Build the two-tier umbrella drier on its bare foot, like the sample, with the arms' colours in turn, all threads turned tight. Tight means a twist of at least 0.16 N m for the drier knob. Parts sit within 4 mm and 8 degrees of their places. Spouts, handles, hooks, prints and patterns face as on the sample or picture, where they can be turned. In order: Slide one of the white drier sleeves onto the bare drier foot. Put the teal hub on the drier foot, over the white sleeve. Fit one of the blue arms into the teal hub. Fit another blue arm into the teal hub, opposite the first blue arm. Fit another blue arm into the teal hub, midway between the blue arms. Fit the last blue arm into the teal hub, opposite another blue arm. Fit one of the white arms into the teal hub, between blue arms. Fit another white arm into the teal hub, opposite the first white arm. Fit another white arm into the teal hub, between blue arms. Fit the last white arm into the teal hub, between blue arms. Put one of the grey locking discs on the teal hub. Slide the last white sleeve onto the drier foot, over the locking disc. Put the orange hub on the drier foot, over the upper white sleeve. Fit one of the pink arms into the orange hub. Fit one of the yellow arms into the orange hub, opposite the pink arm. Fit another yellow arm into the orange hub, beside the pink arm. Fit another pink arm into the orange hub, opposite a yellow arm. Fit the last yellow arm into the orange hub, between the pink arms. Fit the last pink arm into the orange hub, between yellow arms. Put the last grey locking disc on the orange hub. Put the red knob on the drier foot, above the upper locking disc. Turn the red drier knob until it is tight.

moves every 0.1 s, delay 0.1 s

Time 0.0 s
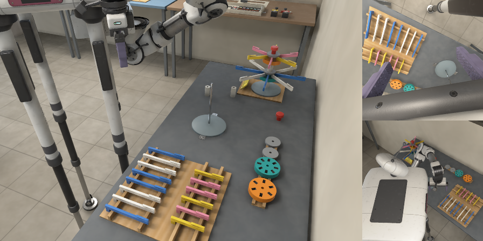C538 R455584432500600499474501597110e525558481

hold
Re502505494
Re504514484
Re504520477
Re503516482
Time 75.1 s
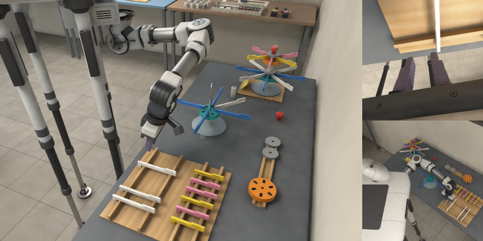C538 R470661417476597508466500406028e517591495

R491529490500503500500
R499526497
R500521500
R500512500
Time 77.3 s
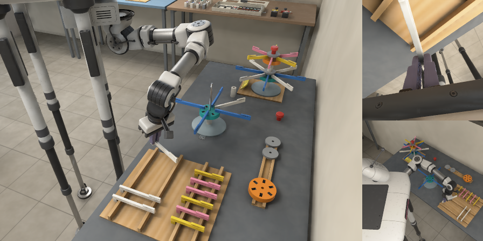C538 R477658426485597520418499442007e518591496

R539482543501548500500
R539483542501550500500
R539484541502551500500
R539486541502550500500
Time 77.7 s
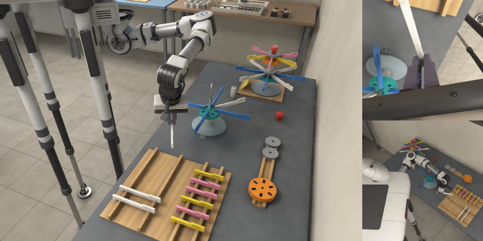C538 R492651443502597526400500505007e522587510

R540489542501547500500
R540493543501544500500e502501558
R540498542501541499500
R536506538501538499500
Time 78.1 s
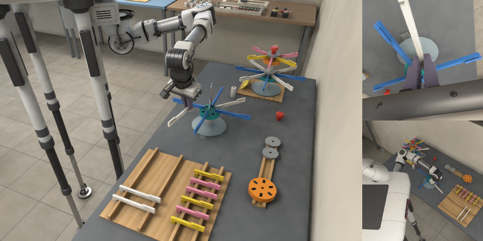C538 R509647460519596521423501564007e523584531

R530514530501535499500
R519519520501528500500
R509519509500518500500
R503514502500509500500
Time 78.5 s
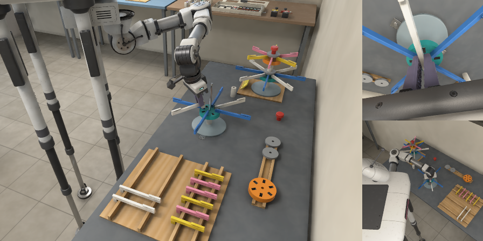C538 R519653471527596512458501591007e522588551

hold
hold
hold
R500502501500501500500
R499504501
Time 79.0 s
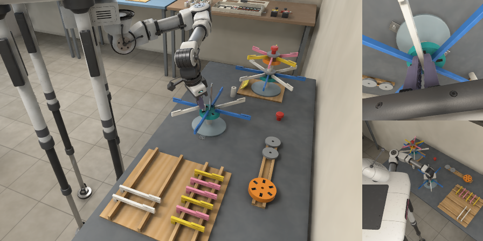C538 R520655471528595510462501593007e522590553

R499507501500501500500
R500508500
R501508500
R500507500
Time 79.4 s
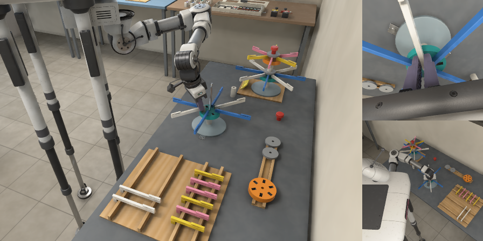C538 R520658471528595510464501593007e522591553

R500505500
hold
hold
R500505500500500499500
R500508500501500498500
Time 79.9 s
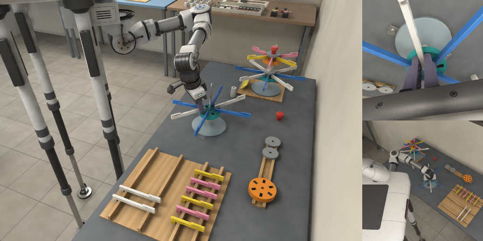C538 R520659471528595510464501593007e522592553

R500509500501500498500
R500509500501500498500
R500508500
R499507500
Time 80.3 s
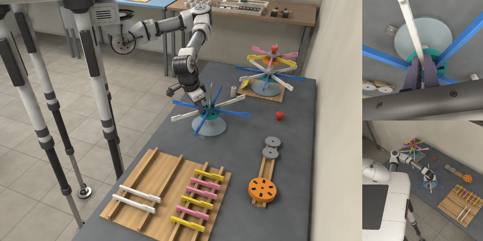C538 R520661471532594511463501593007e522592551

R499506499
hold
hold
R499502500
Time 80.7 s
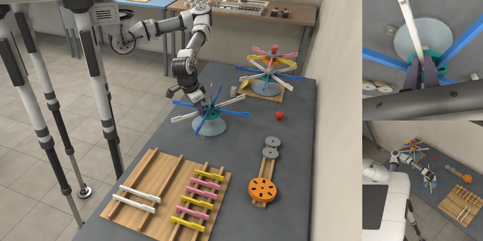C538 R520662471533594512463501593007e523592550

R500499500499500502500
R500498500498500505500
R500497500497500507513
R500497500498501506500
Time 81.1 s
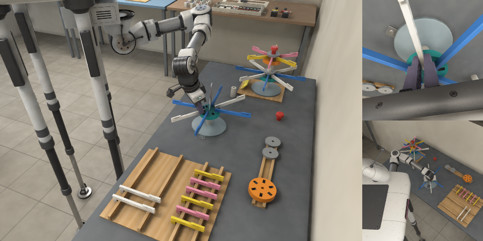C538 R520662471530595511463501593007e522592552

hold
R500499500500500500500
hold
hold
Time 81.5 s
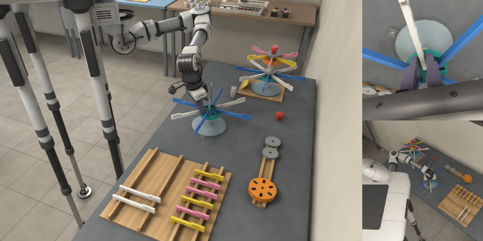C538 R520661471525596509464501593020e522593554

R500499500
R500492500
R499485499500498500500
R495480492500491500500
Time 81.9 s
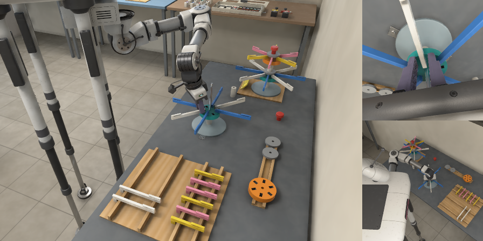C538 R520659471525596509464501593020e522592554

R488480483500482500500
R478485470500475500500
R471490460500472500500e508498441
R467496454500471500500
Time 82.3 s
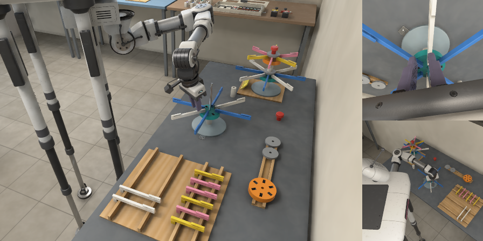C538 R513652463522596515441501581020e523588544

R466499453500470500508
R466501453500468500500e492486437
R465502453500466500500e488485440
R465504453499462500500e487494445
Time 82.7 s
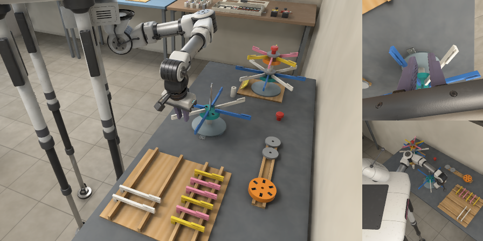C538 R500651444513597523413501549020e523587518

R465507453499459500500
R465509453499456500500
R463509453499455500500
R463510453499456500500
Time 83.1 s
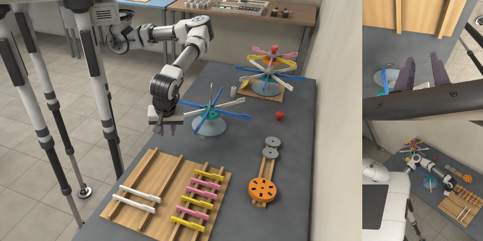C538 R485654425498597525400500493028e517587497

R463511454500459500500
R464512454500464500500
R464512454499467500500
R464512454499470499500
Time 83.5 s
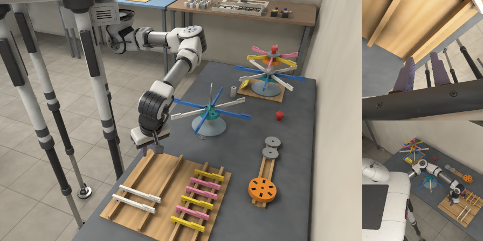C538 R470658406485597521418500442028e510591481

R465514455499471499500
R468517459500473500500
R474519465499475500500
R484522478499481500500
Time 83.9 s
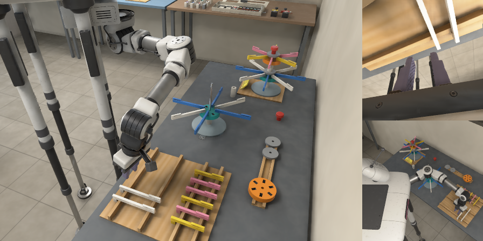C538 R456664389478597513447500415028e500595467

R492524489499487500500
R498524497
R500520499
R501512500
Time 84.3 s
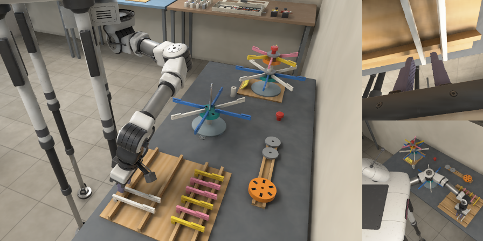C538 R453673385476597509461499408028e496600463

R500505500500500500500
hold
hold
R500499500500500500472
hold
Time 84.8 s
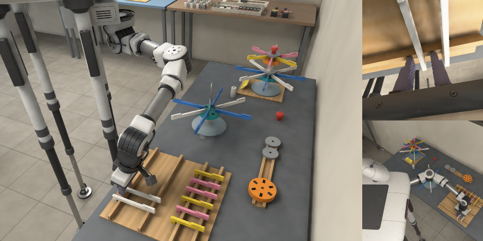C538 R453675385476597509461499408028e496602463

hold
hold
hold
hold
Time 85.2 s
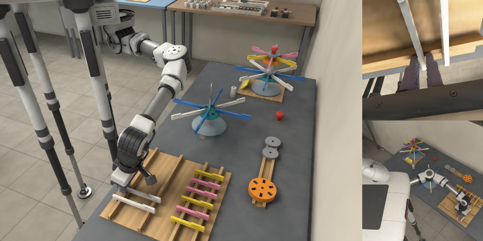C538 R453675385476597509461499408008e496602463

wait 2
R500499500
R500492500
R501484501500502500500
R506476507500512500500
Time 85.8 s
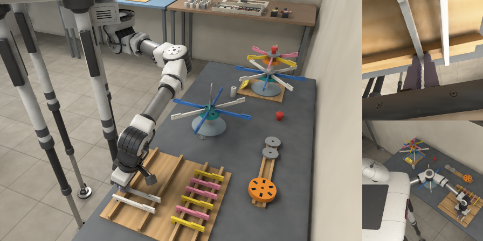C538 R453674385476597509461499408007e496601463

R514474515500524500500
R524475527500535500500
R531478538500542500500
R535481546501546500500
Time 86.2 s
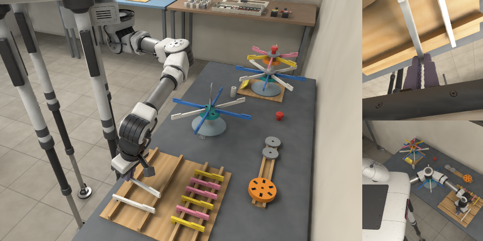C538 R458664390480597515437499423007e499596466

R535483549501547500500
R533485550501548500500
R532485551501548500500
R529485551501549500500
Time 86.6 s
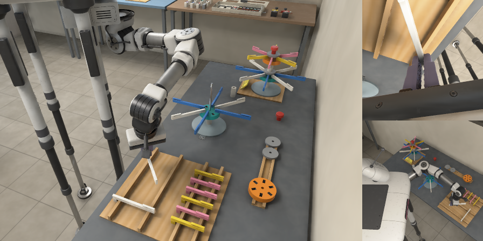C538 R472658409494597524403500476007e508591479

R528486552501550500500
R526486552502551500500
R525487552502551500500
R523487550501551500500
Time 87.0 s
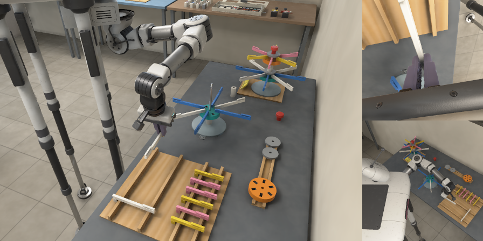C538 R483652430512597523410501544007e517585497

R522488550500551500500
R522490549500551499500
R523492548501551499500
R526494546501551499500
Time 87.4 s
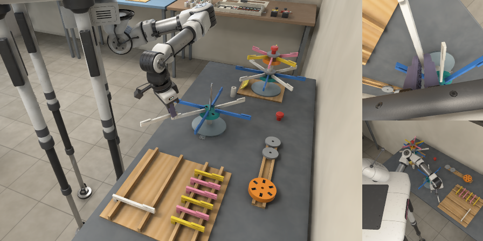C538 R493647450526596509461502592007e522581523

R528496545501551500500
R531500544501549500500e483526592
R534503541501548499500e475532589
R538508537500546499500e469537578
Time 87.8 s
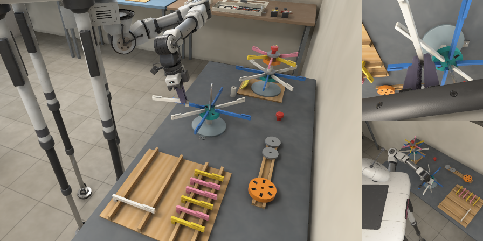C538 R504646468527596491529501596007e519587558

R541511533500544499500e467536565
R539515527500542500500
R534517521500539499500
R522517512500529499500
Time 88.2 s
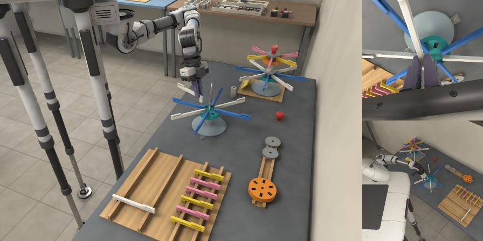C538 R520650481518596477579500562007e507601585

R509515505500517499500
R502510500501508500500
hold
R500500500
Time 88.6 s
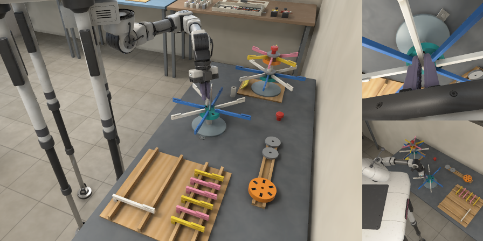C538 R526656485512595472593499537007e504607590

hold
hold
hold
R500502499
R500504499
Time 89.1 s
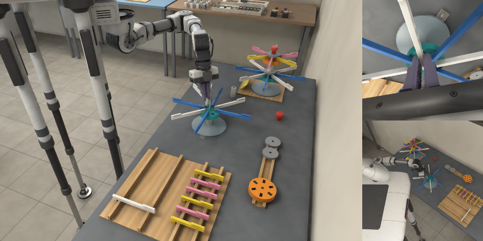C538 R526656485511596473593499536007e504607590

R500507500
R500508500
R500508500
R500507500
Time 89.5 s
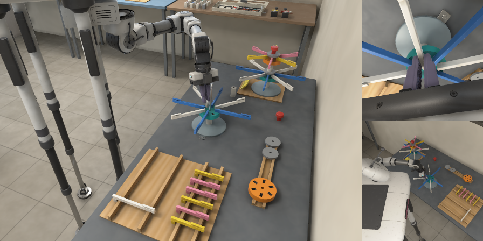C538 R526658485511596473593499536007e504608590

hold
R500504500
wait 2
R500506500499500500500
R500509500498500499500
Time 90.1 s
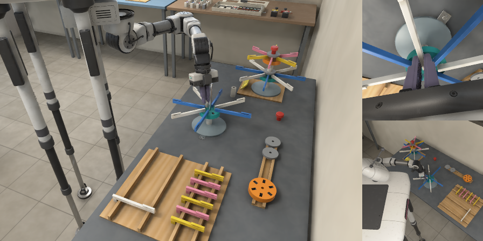C538 R526659485512595472593499536007e504609590

R500510500497500499500
R500510500498500499500
R500510500
R500509500
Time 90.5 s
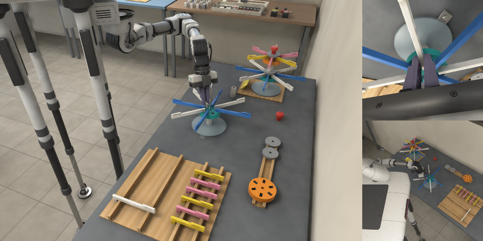C538 R526661485513594469593499536007e502612592

hold
hold
R500503500
R500500500
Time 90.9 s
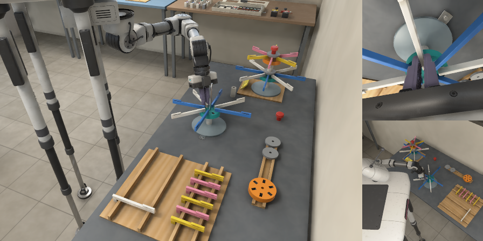C538 R526662485514594468593499536007e501612592

R500498500504500502500
R500497499507500503513
R500497499506500503500
hold
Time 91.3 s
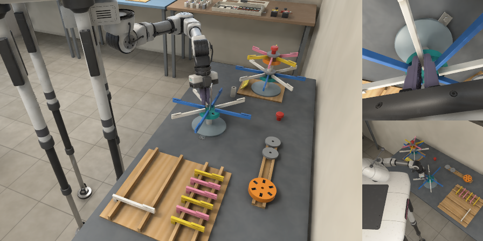C538 R526661484511596474593499536007e504609590

hold
R500498501
R500492500
R499484499500498500500e502495498
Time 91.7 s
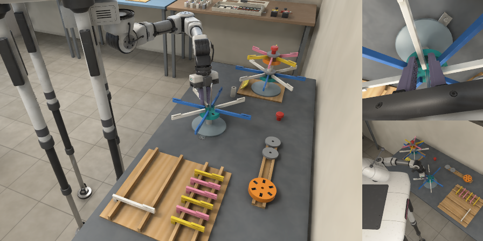C538 R526660484510596475593500536020e505608588

R494479493500485500500
R486480485500471500500
R477484474500460500500
R471489467500456500500
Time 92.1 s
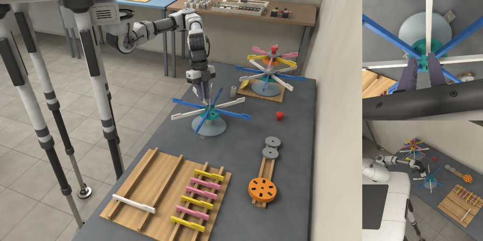C538 R522653481516596478581500559020e508603585

R468494461500453500500
R467496459500453500508
R467498456500452500500e526482413
R468499454500450500500
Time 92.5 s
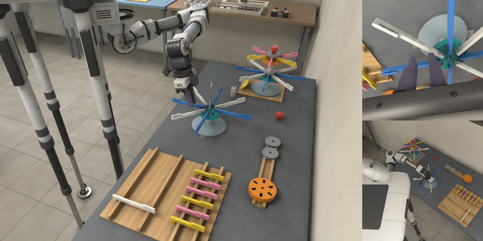C538 R509650465526596492530500595020e520592560

R468500452499449500500
R468501452499449500500
R469502451499449500500
R470503450500449500500
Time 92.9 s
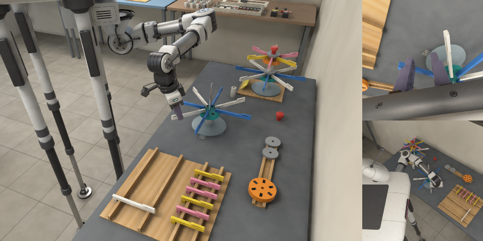C538 R496650446525596510461501592028e524588524

R470504449499449500500
R470505449499450500500
R470506449499451500500
R470507448499452500500
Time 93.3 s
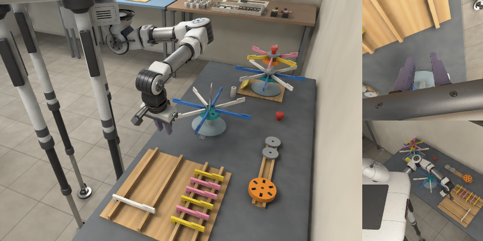C538 R484651426512597523411500545028e517589496

R469508448499453500500
R469509448499455500500
R468511449499456500500
R467512449499457500500
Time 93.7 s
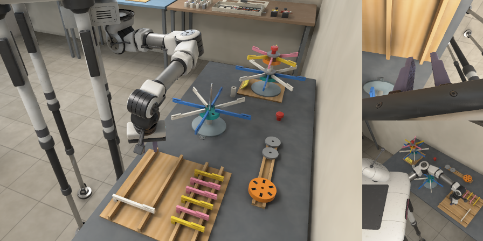C538 R471654405495597525401500483028e507593477

R465514450499458500500
R465516451499459500500
R467519456499459499500
R471522462499460499500
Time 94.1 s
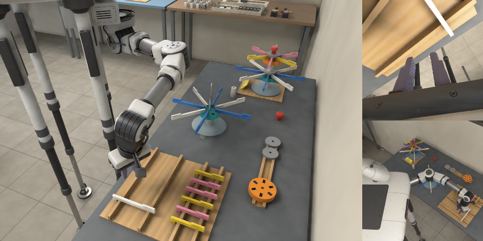C538 R457660385482597518427499432028e495598462

R479525473499468500500
R489527485499478500500
R497526495499488500500
R500523499
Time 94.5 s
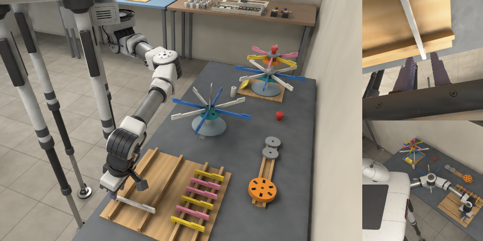C538 R449670376476597510460499408028e488603456

R501515500
R500507500
hold
hold
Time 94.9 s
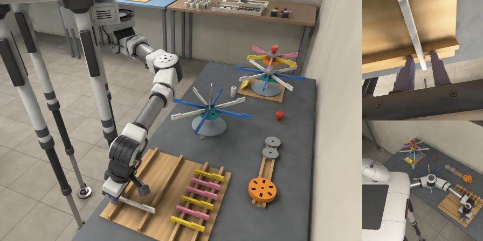C538 R449675376476597509461499408028e488607456

hold
R501500500500500500472
hold
R500500500
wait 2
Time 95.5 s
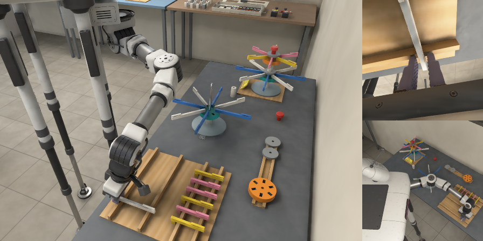C538 R449675376476597509461499408011e488607457

hold
R500497500
R500490500
R502482502500501500500
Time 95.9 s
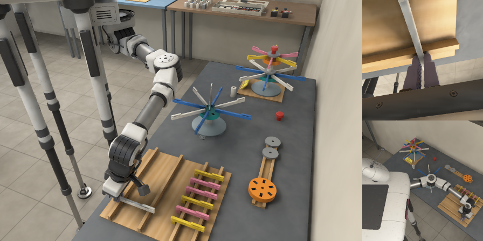C538 R449674376476597509461499408007e488606457

R509477507500504500500
R519476516500507500500
R530478527500509501500
R538480536501510501500
